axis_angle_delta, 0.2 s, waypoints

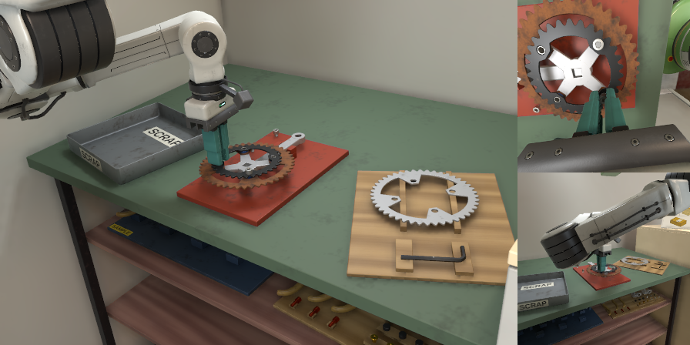R 622 175 77, 0 -1 -100, -94 -34 0, 11. Base. Camera 131 -680 575, 49 72 -48, 80 -60 -9

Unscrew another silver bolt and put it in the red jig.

position: 0.0 0.0 0.2; rotation: 0.01 0.01 1.00 29.7; gripper: 0.0
base: 0.0 0.0 0.0
